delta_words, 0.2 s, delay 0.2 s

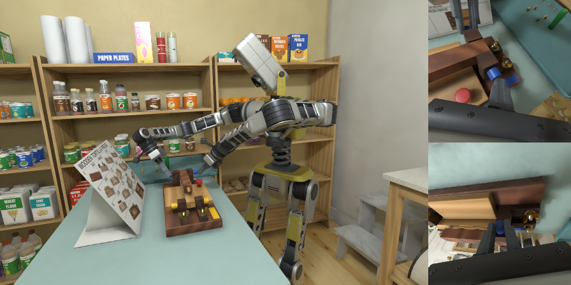R -220 331 951, 53 84 -10, -23 26 94, 18. L -79 337 984, -63 71 31, 44 0 90, 0. Base. Camera 439, -1 20 98, 100 4 0

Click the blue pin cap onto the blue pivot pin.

R left 3 down 2 near 1 ccw 1 tipright 1 close 18 L right 7 away 2 tipaway 0 B500500500
